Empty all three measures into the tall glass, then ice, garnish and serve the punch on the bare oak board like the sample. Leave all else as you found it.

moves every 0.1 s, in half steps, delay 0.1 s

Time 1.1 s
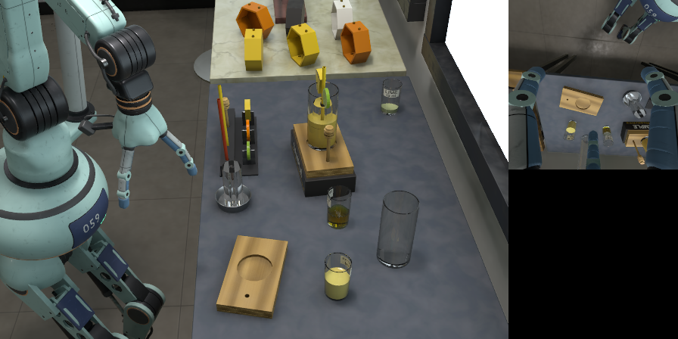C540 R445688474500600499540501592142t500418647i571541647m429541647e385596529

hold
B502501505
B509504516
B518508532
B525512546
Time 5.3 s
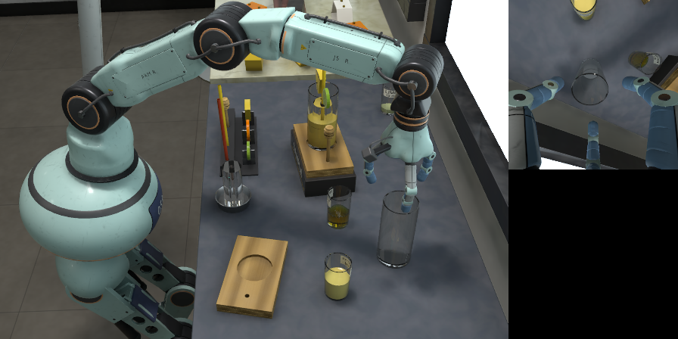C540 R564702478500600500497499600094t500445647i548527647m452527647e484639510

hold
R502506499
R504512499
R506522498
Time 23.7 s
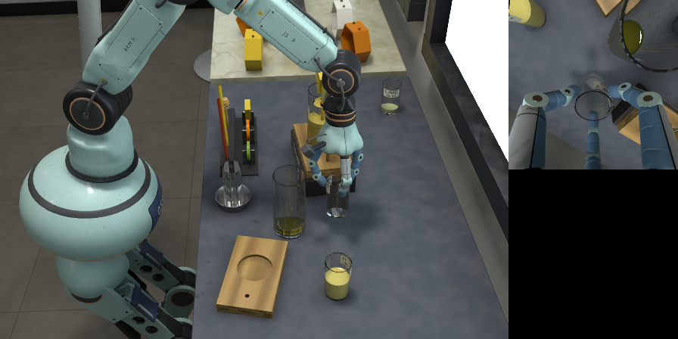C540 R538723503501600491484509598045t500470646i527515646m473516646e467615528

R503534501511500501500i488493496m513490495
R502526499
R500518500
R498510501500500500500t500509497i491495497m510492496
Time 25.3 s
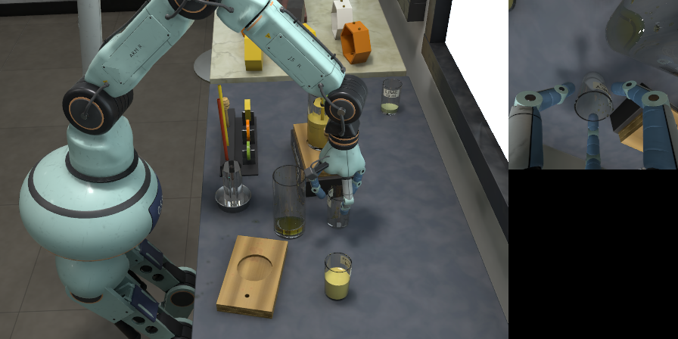C540 R539731504500600500484500599060t500462646i533518646m467519646e472619524

R506446487t500494500i505503500m495503500
R512448467i503502500
R518458446
R526474424
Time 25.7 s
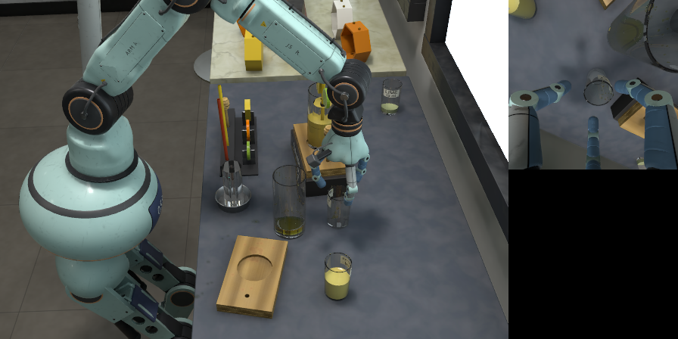C540 R540721500501600500484500599072t500456646i538522647m462522646e469617524

R529488408
R518496401
R502498403500500500500
R479498404
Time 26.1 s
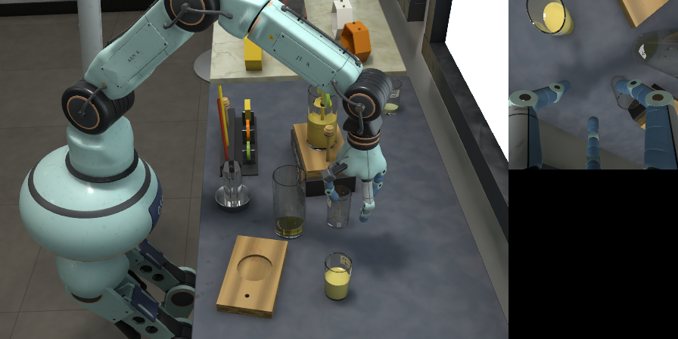C540 R545717482500600500484500599073t500455646i539522647m462522646e473623515

R461500407
R454500416
R454500429
R467500450
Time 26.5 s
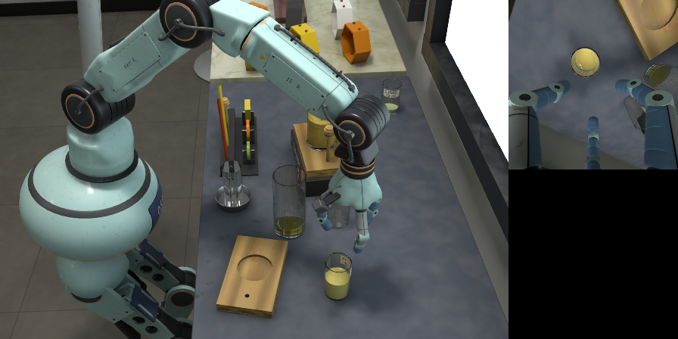C540 R538716462500600500484500599073t500455646i539522647m462522646e471625506

R479500469
R491500486
R497500497
hold
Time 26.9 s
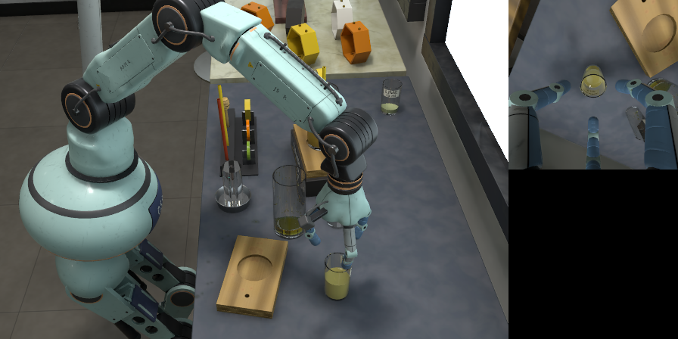C540 R533716454500600500484500599073t500455646i539522647m462522646e469625503

hold
R500508500
R500516500
R501526502
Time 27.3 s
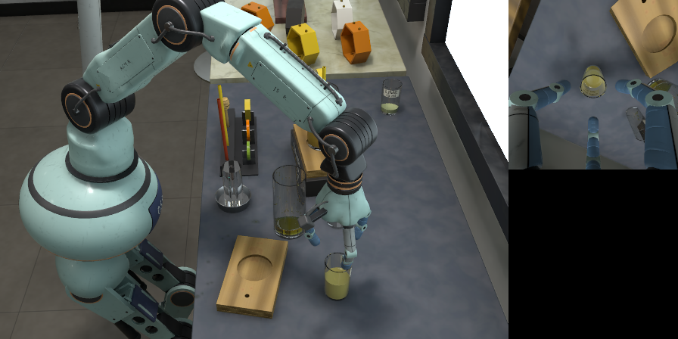C540 R533717454500600500484500599073t500455646i539522647m462522646e469625503

R501534502
R501542502
R500544500t500506500i495497500m505497500
R500538500t500512500i489494500m510494500
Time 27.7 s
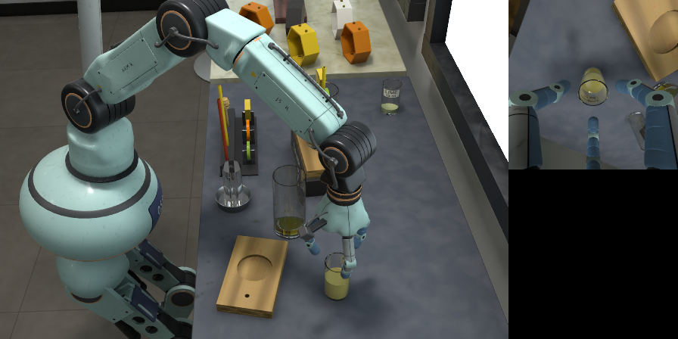C540 R533724454500600500484500599073t500455646i539522647m462522646e471627502

R500530500t500512500m510494500
R500520500
R500512500t500508498i490494497m510494497
R500506500t500503500i496498500m503498500
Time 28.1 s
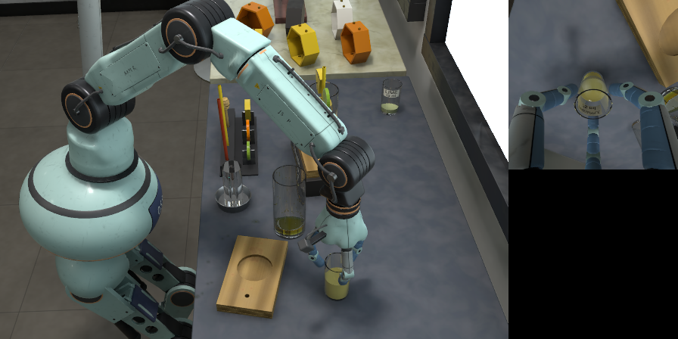C540 R533731454500600500484500599051t500467646i529517647m471517646e473630500

Rt500507498i490495497m509495497
Rt500515495i480489492m519489492
Rt500521492i474485487m526485487
Rt500519493i476486488m524486489
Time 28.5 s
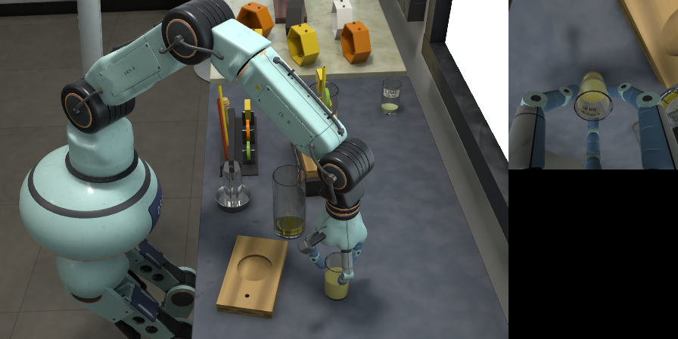C540 R533732454500600500484500599045t500470646i527515646m473515646e473630500

Rt500517494i478488490m522488491
R500500500t500515495i480489491m519489492
R500494500t500514495i481490492m518490493
R501484502t500513495i482490492
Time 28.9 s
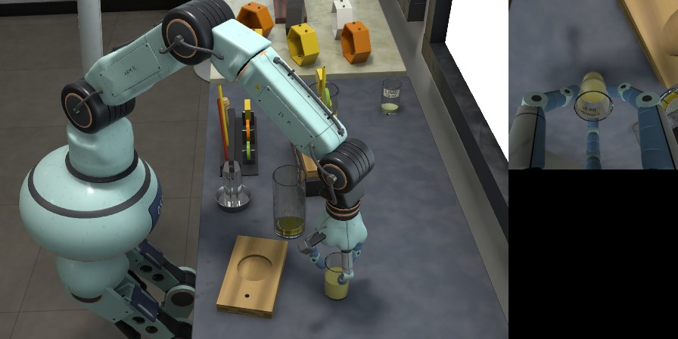C540 R533732454500600500484500599044t500470646i526515646m473515646e473630500

R497470505497500499500m517491493
R492458515493500498500i483491493
R481448532487500498500
R471444547480500496500
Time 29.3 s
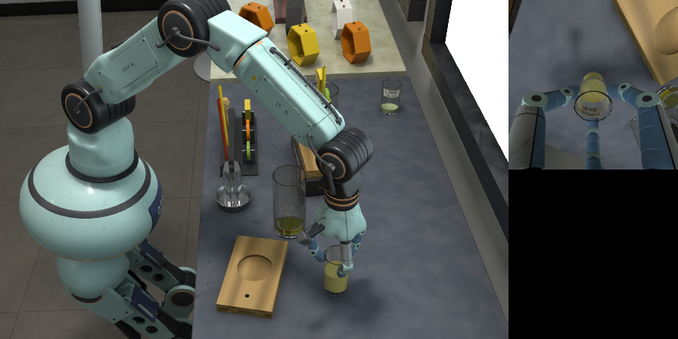C540 R533726455501600497484503599045t500470646i526515646m473515646e470626503

R464446562472500497500
R459448574467500496500
R457448579465500497500
R456450578467500496500
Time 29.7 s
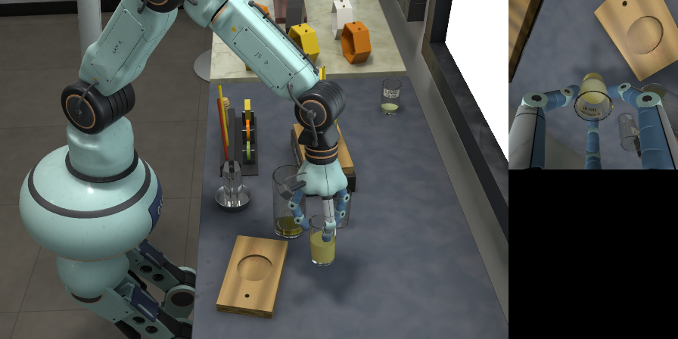C540 R525715468504597477484523596045t500470646i526515646m473515646e458611519

R459456568469500495500
R466462557473500496500
R478472541482500497500
R485482526489500499500
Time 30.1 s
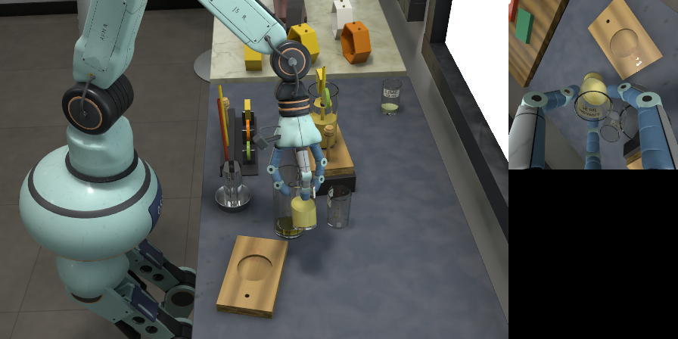C540 R516705482508589455486545588045t500470646i526515646m473515646e444601532

R493492511
R499498503498502501500
hold
R500500500
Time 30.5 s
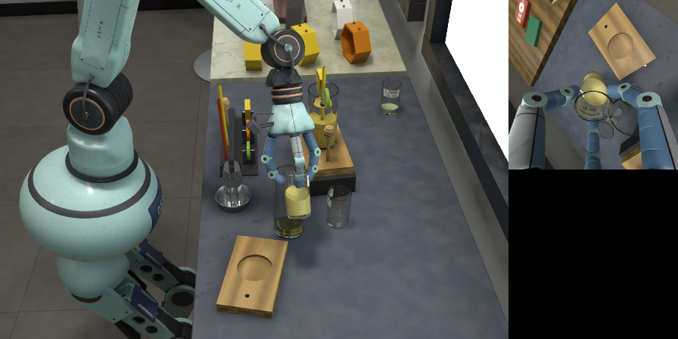C540 R514702486509587451486550585045t500470646i526515646m473515646e440600535

hold
hold
hold
R498500501
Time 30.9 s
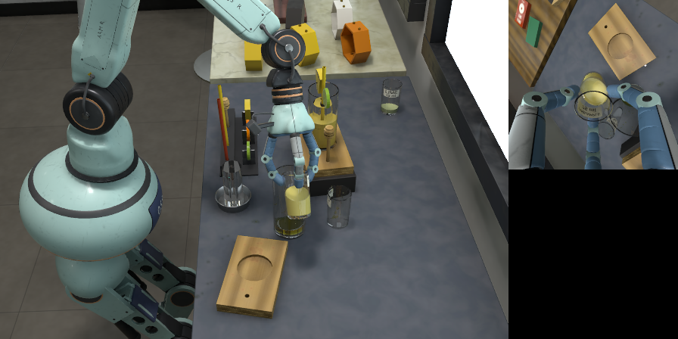C540 R514703486508587451487550585045t500470646i526515646m473515646e441600535

hold
hold
hold
R501500502496500501500
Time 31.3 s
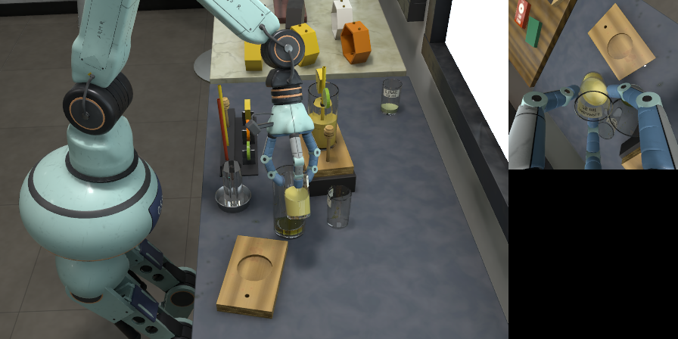C540 R514703486508587451487550585045t500470646i526515646m473515646e441600535

R500500506491500499500
R497502511482500497500
R496504514476500497500
R497506516472500497500
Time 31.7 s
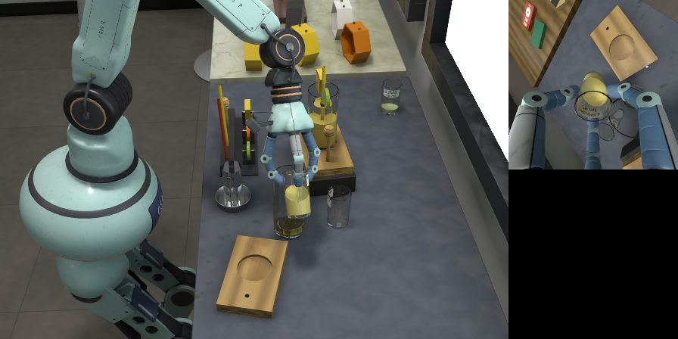C540 R514703487509583445487556582045t500470646i526515646m473515646e441600535

R497504518467500496500
R497504516467500496500
R498502513471498495500
R497502511475498495500
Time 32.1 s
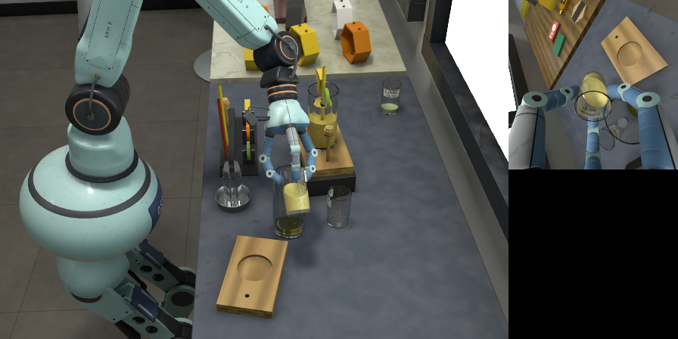C540 R513704490511568427489574567045t500470646i526515646m473515646e445601538

R499502509480500496500
R498502507482502497500
R497502505485500499500
R497502505485500499500
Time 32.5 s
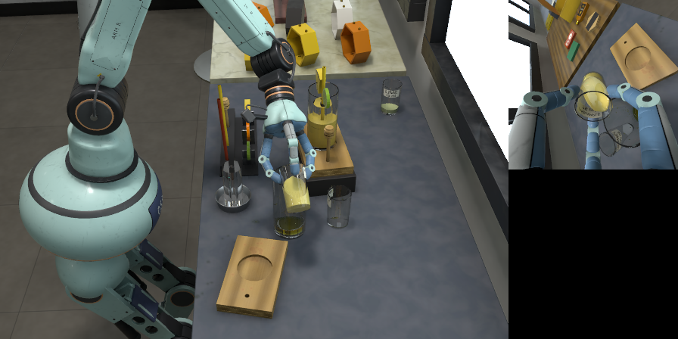C540 R513704491513555418491584554045t500470646i526515646m473515646e450604540

R497502505485500499500
R499500504485500499500
R499500504484500497500
R499502504484500497500
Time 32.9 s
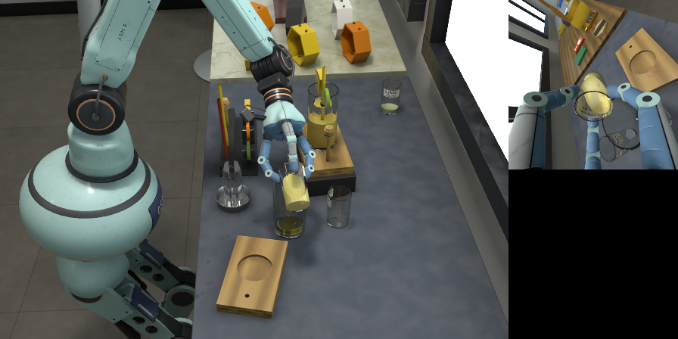C540 R513704492514545412492589545045t500470646i526515646m473515646e454606542

R499502503485500499500
R499500503485500499500i482489493m518490493
R499500504484500497500
R499500504486500496500
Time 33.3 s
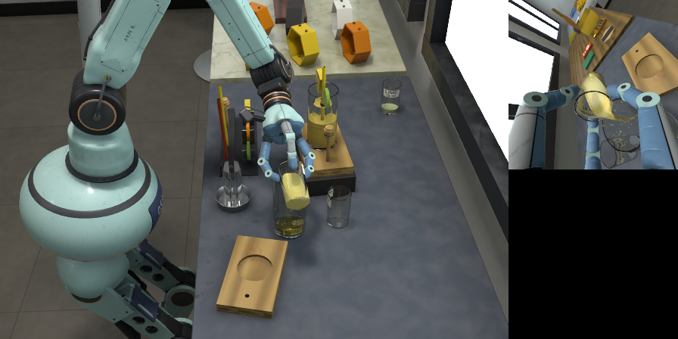C540 R513704493515535407494594534045t500470646i526515646m473515646e459609544

R499500504487500498500
R499500504485500499500
R499500504485500499500
R499500503485500499500i482490492m517490493
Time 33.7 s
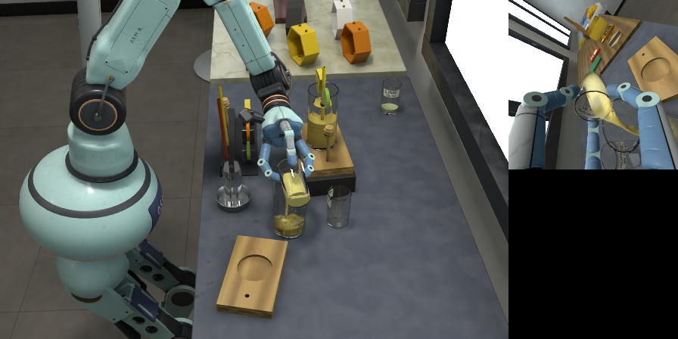C540 R513704494516524404496597524045t500470646i527515646m473516646e464612546

R499500503484500497500t500513496
R499498503484500497500i482490493
R499498504485500499500
R499498504485500499500
